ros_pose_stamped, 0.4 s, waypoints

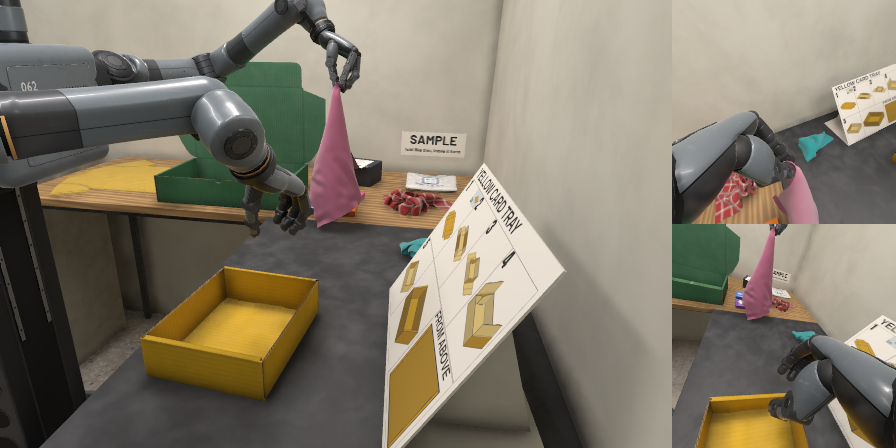R 581 -132 177, -24 20 -95, 58 82 3, 37, tips 16 20 124, 26 74 125, 6 74 124, -15 74 121. L 630 323 373, -1 -42 -91, -100 3 0, 0, tips 15 -36 124, 24 -50 125, 6 -50 124, -13 -48 121. Base. Camera 803 -809 444, -15 92 -35, 99 16 1
right_pose: {position: {x: 0.5815, y: -0.1318, z: 0.1771}, orientation: {x: -0.296, y: -0.942, z: -0.061, w: 0.144}}
right_gripper: {position: 0.0368}
right_thumb: {thumb_x: 0.0164, thumb_y: 0.0203, thumb_z: 0.1236}
right_index: {index_x: 0.0260, index_y: 0.0736, index_z: 0.1248}
right_middle: {middle_x: 0.0056, middle_y: 0.0736, middle_z: 0.1244}
right_ring: {ring_x: -0.0150, ring_y: 0.0739, ring_z: 0.1208}
left_pose: {position: {x: 0.6304, y: 0.3226, z: 0.3729}, orientation: {x: 0.679, y: -0.703, z: 0.148, w: 0.153}}
left_gripper: {position: 0.0000}
left_thumb: {thumb_x: 0.0151, thumb_y: -0.0363, thumb_z: 0.1245}
left_index: {index_x: 0.0238, index_y: -0.0504, index_z: 0.1249}
left_middle: {middle_x: 0.0056, middle_y: -0.0500, middle_z: 0.1245}
left_ring: {ring_x: -0.0126, ring_y: -0.0480, ring_z: 0.1213}
base: {forward: 0.0000, left: 0.0000, turn_left: 0.000}

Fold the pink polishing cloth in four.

right_pose: {position: {x: 0.5807, y: -0.1433, z: 0.1689}, orientation: {x: -0.223, y: -0.972, z: -0.030, w: 0.068}}
right_gripper: {position: 0.0371}
right_thumb: {thumb_x: 0.0159, thumb_y: 0.0203, thumb_z: 0.1236}
right_index: {index_x: 0.0259, index_y: 0.0737, index_z: 0.1247}
right_middle: {middle_x: 0.0056, middle_y: 0.0736, middle_z: 0.1245}
right_ring: {ring_x: -0.0152, ring_y: 0.0737, ring_z: 0.1208}
left_pose: {position: {x: 0.6325, y: 0.2867, z: 0.3221}, orientation: {x: 0.661, y: -0.728, z: 0.120, w: 0.136}}
left_gripper: {position: 0.0001}
left_thumb: {thumb_x: 0.0185, thumb_y: -0.0534, thumb_z: 0.1189}
left_index: {index_x: 0.0229, index_y: -0.0410, index_z: 0.1213}
left_middle: {middle_x: 0.0056, middle_y: -0.0470, middle_z: 0.1232}
left_ring: {ring_x: -0.0131, ring_y: -0.0479, ring_z: 0.1213}
